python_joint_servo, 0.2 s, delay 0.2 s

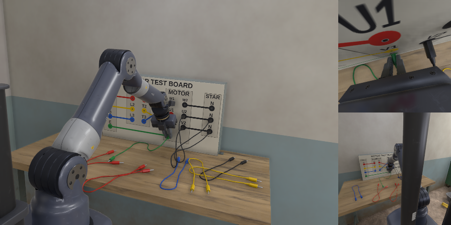R joints 5 50 64 -5 37 -4, 720 -74 70, 49 -10 -87, 0 -99 11, 12. Torso joints 392. Base. Camera -459 -458 503, 92 30 -25, 32 -94 5
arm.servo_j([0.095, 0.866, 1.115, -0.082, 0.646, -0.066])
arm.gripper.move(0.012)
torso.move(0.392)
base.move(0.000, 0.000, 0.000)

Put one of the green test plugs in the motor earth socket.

arm.servo_j([0.097, 0.841, 1.144, -0.071, 0.626, -0.076])
arm.gripper.move(0.028)
